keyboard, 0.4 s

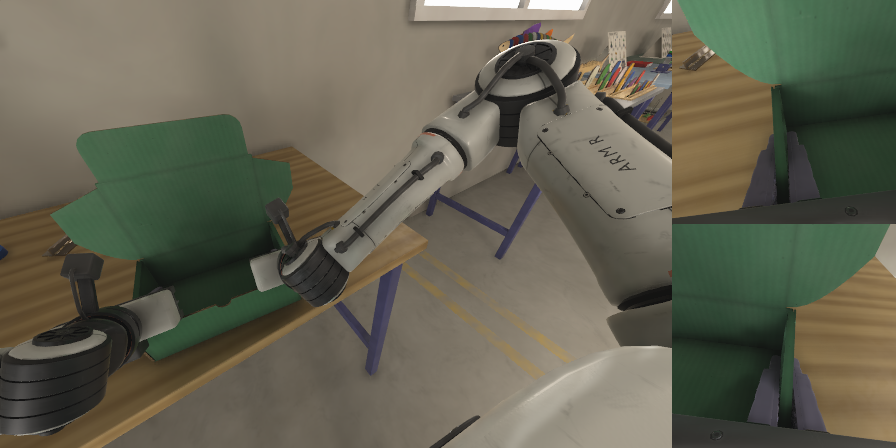R -118 386 378, -37 60 71, 89 1 45, 10. L -326 384 269, -37 59 71, 89 0 46, 9. Base. Camera 409, 0 63 78, 100 0 0

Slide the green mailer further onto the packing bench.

R> a15 r13 w29 x10 L> a15 r5 w30 x9
